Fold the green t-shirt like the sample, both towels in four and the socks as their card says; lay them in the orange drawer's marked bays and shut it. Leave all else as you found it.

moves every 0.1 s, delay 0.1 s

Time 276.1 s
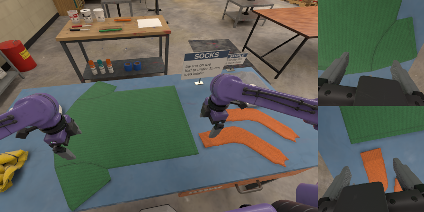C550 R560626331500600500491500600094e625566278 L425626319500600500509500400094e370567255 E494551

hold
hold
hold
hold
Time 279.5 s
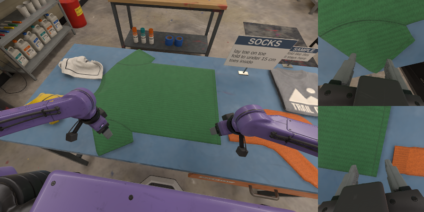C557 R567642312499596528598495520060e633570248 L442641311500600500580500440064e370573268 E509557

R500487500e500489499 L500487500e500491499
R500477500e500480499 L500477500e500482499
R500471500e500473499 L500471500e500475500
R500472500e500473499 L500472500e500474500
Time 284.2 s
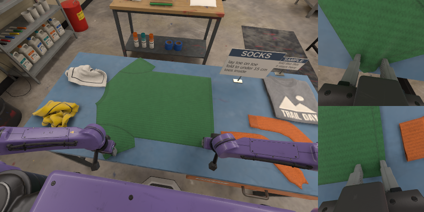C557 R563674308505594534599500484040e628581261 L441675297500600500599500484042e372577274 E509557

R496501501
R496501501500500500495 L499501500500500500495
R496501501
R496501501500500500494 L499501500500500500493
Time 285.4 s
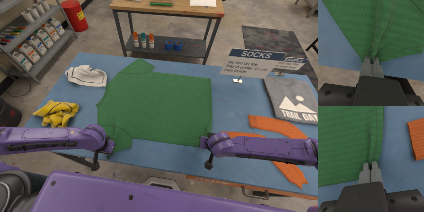C557 R559674308505594534599500484006e626582265 L441675297500600501599500484005e372577274 E509557

R496501500
hold
R499501500499500500490 L500501500499500500490
hold
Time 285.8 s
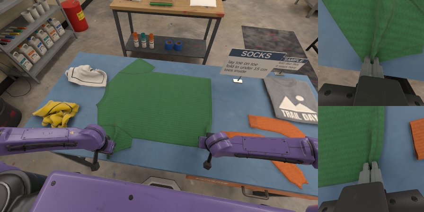C557 R558674309505594534599500485004e625582266 L441675297500600501599500484004e372577273 E509557

hold
hold
R500494503498500501500 L500488506
R500488506495500501500 L501475513
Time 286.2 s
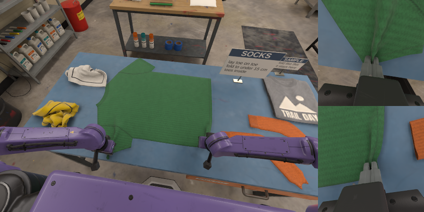C557 R558673308505594534599500485004e625582266 L441674297500600500599500484004e372577274 E509557

R501484510494500501500 L502466519501500500500
R502484511493500501500 L503466521
R502486511493500501500 L504469522
R502487512493500501500 L504471524
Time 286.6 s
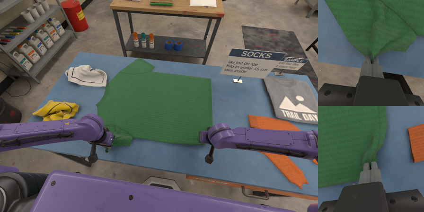C557 R558668312504596527599500485004e625579267 L442663303500600501599500485004e372575271 E509557

R502489512493500501500 L504473525
R503489512493500501500 L503475525
R502490511493500501500e497495505 L504476525
R502490510493500501500e497495504 L504476525e504495511
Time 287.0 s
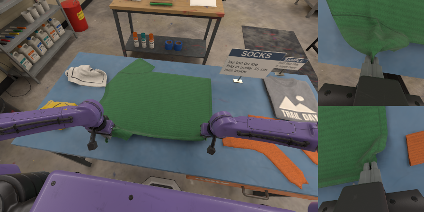C557 R559664316502598519599500485004e624575268 L443654311500600501599500484004e372573273 E509557

R502491509493500501500e497495505 L504477525501500500500e504496512
R501490508493500501500e496495506 L504478525e505497511
R501490507493500501500 L504477525
R501490507493500501500 L504477526
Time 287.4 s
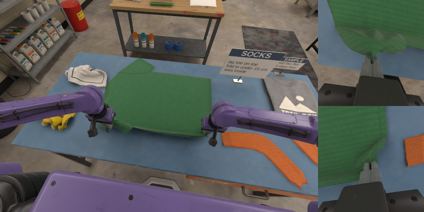C557 R559661319501599510599501485004e623573270 L444646320500600501599500484004e374571277 E509557

R502490507493500501500 L504477528
R502490508493500500500 L504478530501500500500
R502490509493500500500 L505479532
R502491510493500501500 L505479533
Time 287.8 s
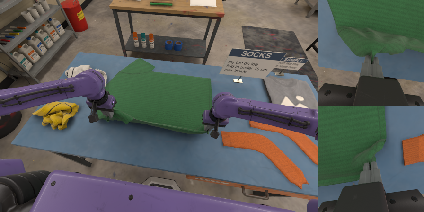C557 R560657321500600502599500485004e622571272 L446638330500600502599500484004e377568283 E509557

R502491512493500501500 L505480536
R502492513493500501500 L506483538
R502495514494500501500 L506494540501500500500e517495523
R502500513494500501500 L506505540e518500524
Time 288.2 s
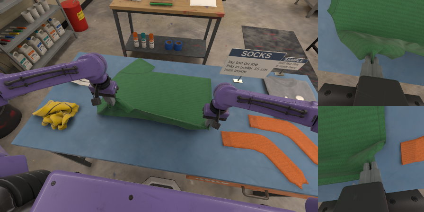C557 R561654325499600493599500485004e619570275 L448631343500600502599500484004e381564290 E509557

R502505513493500501500e491506512 L505514538e519503523
R502506513493500501500 L505517536e518505521
R502508513493500501500 L505519534
R503506513494500501500 L505520532
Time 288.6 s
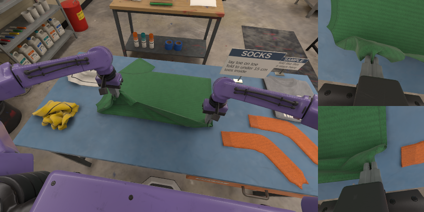C557 R561656330497599485599500485004e616571279 L450635356500600502599500484004e388564299 E509557

R503507513494500501500 L504521530502500500500
R503508513493500501500 L503521528
R502508513493500501500 L503521526
R502508512493500501500 L503521525
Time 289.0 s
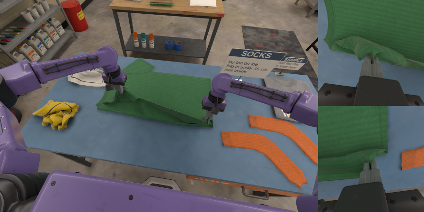C557 R562658335496597476599501485004e611573284 L451643367500600503599501484004e395567305 E509557

R502508512494500500500 L503522525
R502508511494500500500 L503520523e516513512
R501505508496500500500 L502515516
hold
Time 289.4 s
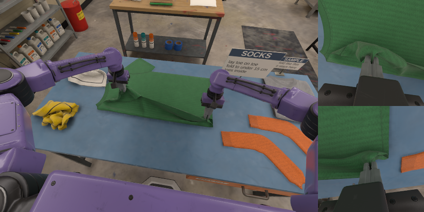C557 R563661339495595469599500485004e605576289 L453650375500600503599500484004e402570310 E509557

hold
L500500499501499499500
hold
hold
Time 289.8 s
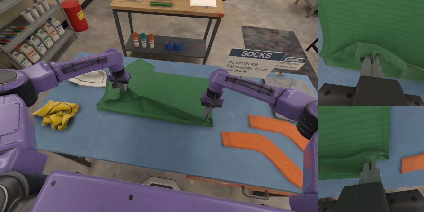C557 R563661340495595468599500485004e604577290 L453651377501600504599500485004e403572311 E509557

hold
R502503503495500501500 L500510506496500501500
R503506505490500501500 L501519512492500502500
R504508508487500502500 L502527517489500502500
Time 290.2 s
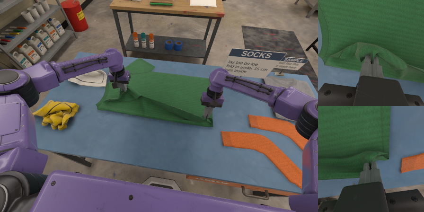C557 R563662340494594465599500485004e603577290 L453652378500600502599500485004e404572312 E509557

R504509510487500502500 L502529519490500502500
R504510510488500502500 L501528517492500501500
R505511508489500501500 L501525514495500501500
R505511507491500501500 L501523512496500501500
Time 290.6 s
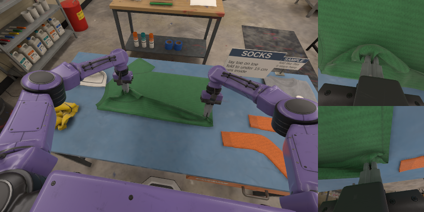C557 R565665343492587451599501485004e592583295 L453662383498599489599500485004e418579317 E509557

R505510507492500501500 L501522511497500501500
R504507505494500500500 L501516508
R502504502 L500509504
hold
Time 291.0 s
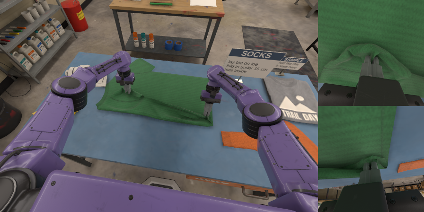C557 R566668345490581443599501484004e576592298 L454669387498599485599500485004e432586319 E509557

R500500499500500500500
hold
hold
L500500501
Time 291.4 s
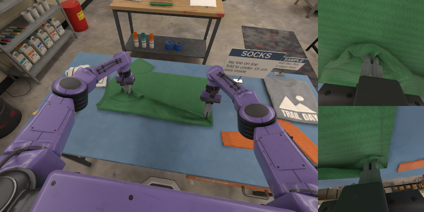C557 R566668345490581442599501484004e573593299 L454670387498599486599500485004e432587320 E509557

hold
hold
R501499500500500500513 L500500500500500500514
R502500500 L500500500
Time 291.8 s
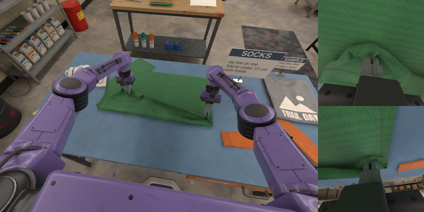C557 R566668345490581442599501484006e573593299 L454670387498599486599500485006e432587319 E509557

R504500500500500500516 L500500500500500500519
R505500499
R506500499500500499517 L500500500500500500518
R506500499
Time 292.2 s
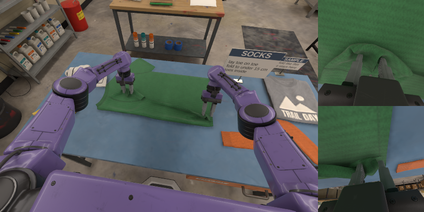C557 R568668345490581442599501484047e573593298 L454670387498599486599500485051e432587319 E509557

R506499500501500500500 L501499501
R505495505505500499500 L501493506504500500500
R504489511509500499500 L502487512508500499500
R503485515513500498500 L503482517511500498500e480487498
